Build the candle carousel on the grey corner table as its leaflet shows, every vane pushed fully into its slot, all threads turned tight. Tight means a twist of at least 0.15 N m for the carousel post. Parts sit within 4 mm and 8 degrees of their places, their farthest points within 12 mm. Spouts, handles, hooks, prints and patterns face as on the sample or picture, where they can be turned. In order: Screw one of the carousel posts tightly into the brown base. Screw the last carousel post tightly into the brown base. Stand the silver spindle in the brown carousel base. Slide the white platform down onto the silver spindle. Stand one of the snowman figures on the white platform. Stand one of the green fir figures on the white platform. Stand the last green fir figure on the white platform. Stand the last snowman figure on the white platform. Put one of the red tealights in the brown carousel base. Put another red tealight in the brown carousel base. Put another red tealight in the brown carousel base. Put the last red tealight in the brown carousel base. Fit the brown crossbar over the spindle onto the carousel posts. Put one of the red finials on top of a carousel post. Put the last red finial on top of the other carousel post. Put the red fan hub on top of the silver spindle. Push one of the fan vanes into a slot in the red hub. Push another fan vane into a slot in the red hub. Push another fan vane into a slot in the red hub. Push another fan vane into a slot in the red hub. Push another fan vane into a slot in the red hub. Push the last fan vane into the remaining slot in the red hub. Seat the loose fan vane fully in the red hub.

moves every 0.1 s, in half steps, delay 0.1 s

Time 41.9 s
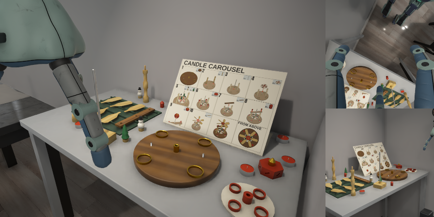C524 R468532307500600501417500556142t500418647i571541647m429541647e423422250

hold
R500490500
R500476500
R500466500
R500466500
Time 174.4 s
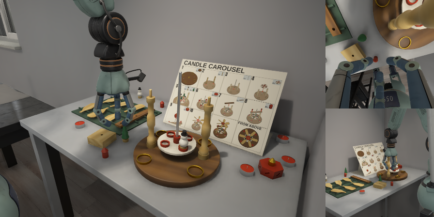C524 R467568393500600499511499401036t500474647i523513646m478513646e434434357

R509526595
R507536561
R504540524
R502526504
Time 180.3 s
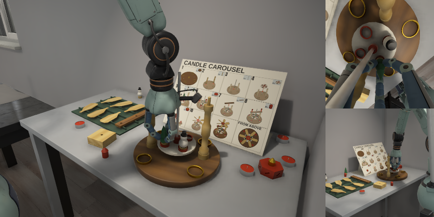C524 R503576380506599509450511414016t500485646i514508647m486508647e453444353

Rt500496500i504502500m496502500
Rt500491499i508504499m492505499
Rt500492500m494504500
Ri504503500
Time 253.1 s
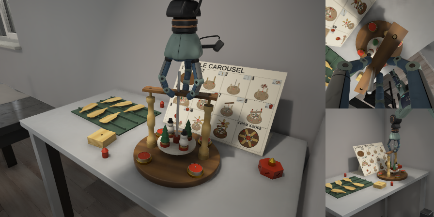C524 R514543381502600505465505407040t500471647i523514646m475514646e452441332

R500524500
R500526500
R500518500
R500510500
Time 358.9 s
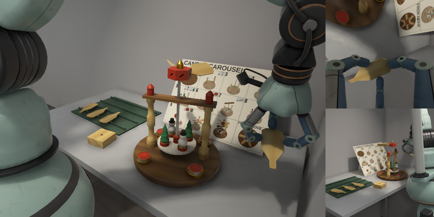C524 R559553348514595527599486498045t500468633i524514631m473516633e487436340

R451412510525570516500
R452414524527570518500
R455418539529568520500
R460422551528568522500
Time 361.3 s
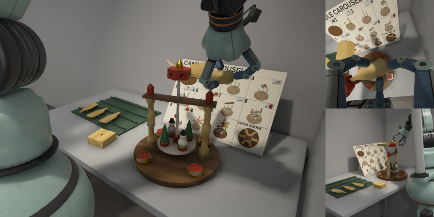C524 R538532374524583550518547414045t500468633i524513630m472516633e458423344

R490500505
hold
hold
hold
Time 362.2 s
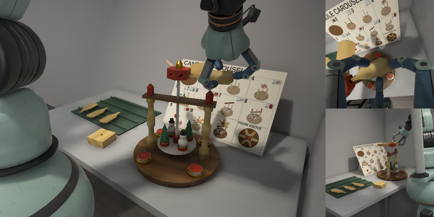C524 R538532374521583551518548414046t500468633i524513630m471516634e460424344

R494498502
R492500503
R490500505500500502500i498500500m505495497
Rt500502499m505497497
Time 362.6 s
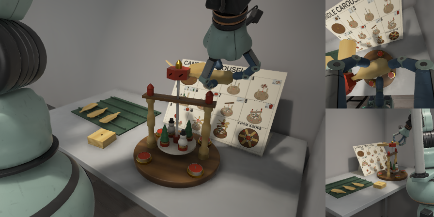C524 R537532374518583552518549415044t500471632i526514631m473514633e460424344

hold
Rm502501499
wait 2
R500500500
hold
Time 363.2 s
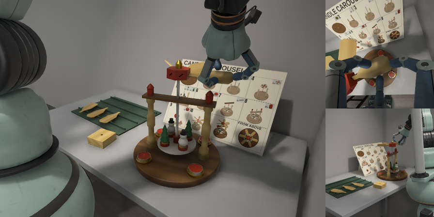C524 R537531374518584552518549415041t500472632i527516632m478513630e460424344

Rt500503499i493496498m502499500
hold
hold
R496500502
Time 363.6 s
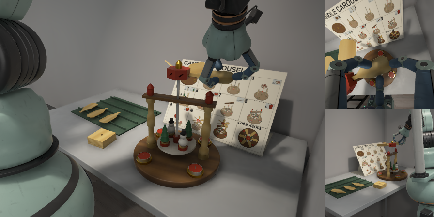C524 R537531374518584552518549415037t500474631i526515632m479512630e460424344

hold
hold
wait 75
R498500502500498506500
R498498502501498512500
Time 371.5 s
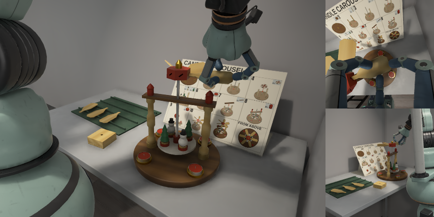C524 R537531374516584552518549415037t500474631i526515633m479512630e460424344

R498498502501498516500
R498496502501498516500
R498496502501496516500
R498498502501496514500
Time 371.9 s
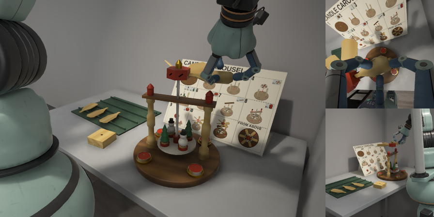C524 R537530374505585553514551415037t500474631i526515633m479512630e465425343

R498500502499498508500
R496500502500500504500
hold
hold
hold
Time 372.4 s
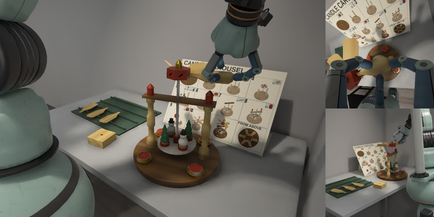C524 R537530374502585552512552415037t500474631i526515633m479512630e466426343

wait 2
Rt500496502m502499501
Rt500496501i496498498m499501501
Rt500496501m497502501
Rt500497501m497502502
Rt500497501m497501502
hold
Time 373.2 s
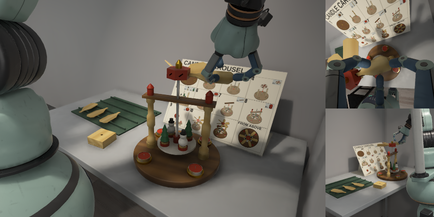C524 R537530374502585552512552415043t500469633i527516633m477513633e466426343

Rt500499500i497498499m498501501
Rm499501501
Rm499501501
hold
Rm499500501
Ri498499499
Rm499500501
Rm499501501
Rm499501501
Rm499501501
hold
Rm499501501
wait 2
Rm499500501
hold
Rm499500501
hold
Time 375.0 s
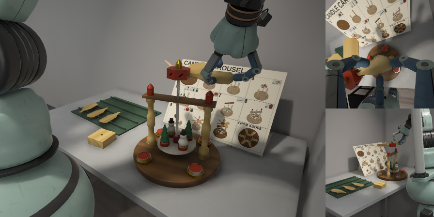C524 R537530374502585552512552415050t500468634i527516633m470517639e466426343

Rt500500501m499501501
R500500500
hold
Rm499500501
hold
Rm499500501
Rt500499501m498501501
Rm498501501
R498500502t500499501m498501501
Rt500499501m499501501
Rt500499501m499501501
Rt500499501m499501501
Rt500499501m499501501
Rt500499501m499501501
Rt500499502m499501501
Rt500490503m500500501
Rt500489503m500500501
Rt500490503m500500501
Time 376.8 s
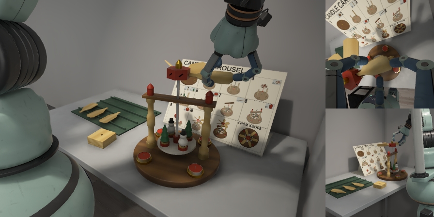C524 R537530374502585552512552415059t500459639i528516633m467519642e466426343

Rt500493503m499500501
Rt500495503m499501501
Rt500495503m499501501
Rt500496502m499501501
Rt500495502m499501501
Rt500495502m499500501
Rt500495502m499501501
Rt500496501m498501501
Rt500496501m498501501
Rm498501501
Rm498501501
Rm498501501
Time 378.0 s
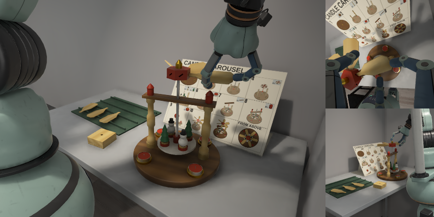C524 R537530374502585552512552415075t500440647i528516633m461523646e466426343

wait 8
Rt500512500m505497500
hold
Rt500512500
Rt500510500
Rt500509500
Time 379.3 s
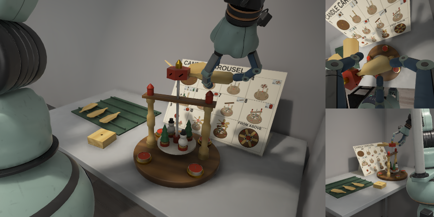C524 R537530374502585552512552415064t500453647i528516633m465520646e466426343

hold
hold
hold
hold
R498500502498502496500
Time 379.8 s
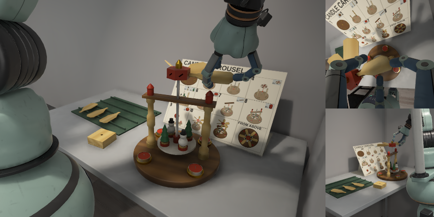C524 R537530374502585552512552415058t500461647i528516633m466520646e466426343

R498502502495504492500
R496502502495504492500
R498502502495504492500
hold
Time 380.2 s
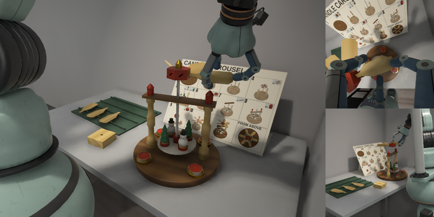C524 R537531374508587549513548413058t500461647i528516633m466520646e463425344

hold
hold
Rt500505500m503498500
hold
hold
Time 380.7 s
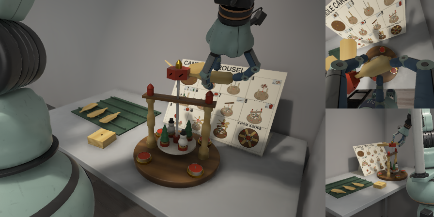C524 R537531374509587549513548413055t500464647i528516633m468519646e462425344

Rt500502500m503498500
Rm503498500
hold
Ri498499499m503498500
Rm503498500
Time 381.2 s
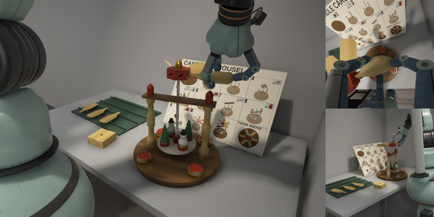C524 R537531374509587549513548413051t500466647i528516633m471517647e462425344

hold
Rm502498501
Rm502498501
Rm503498500
